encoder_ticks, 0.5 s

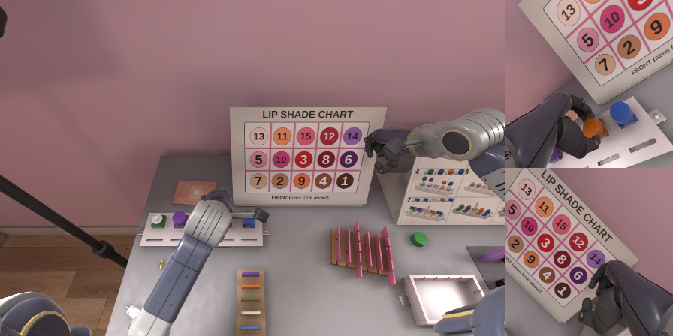R joints 79 75 -85 107 67 -63 16, 482 -311 192, 0 1 -100, 98 20 0, 9, tips 17 30 106, 18 64 108, 7 43 74, -10 40 66, -21 39 60. L joints 20 -3 -51 115 -23 -82 32, 394 74 56, -1 0 -100, -100 -8 1, 30, tips 16 -24 124, 24 -69 125, 6 -69 125, -10 -40 59, -21 -40 53. Torso joints 609. Base. Head 0 53. Camera 107 -1 662, 61 0 -80, 0 -100 0
2946,2896,1082,3265,2812,1328,2232,9,17,30,106,18,64,108,7,43,74,-10,40,66,-21,39,60,2271,2012,1469,3354,1789,1113,2411,30,16,-24,124,24,-69,125,6,-69,125,-10,-40,59,-21,-40,53,609,0,0,2048,2049,2647

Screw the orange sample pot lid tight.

2944,2896,1082,3263,2811,1328,2232,9,17,30,106,18,64,108,7,43,74,-10,40,66,-21,39,60,2345,2077,1654,3308,2347,1082,1598,15,16,-40,120,23,-61,123,6,-61,122,-10,-41,57,-21,-41,51,609,0,0,2048,2049,2647
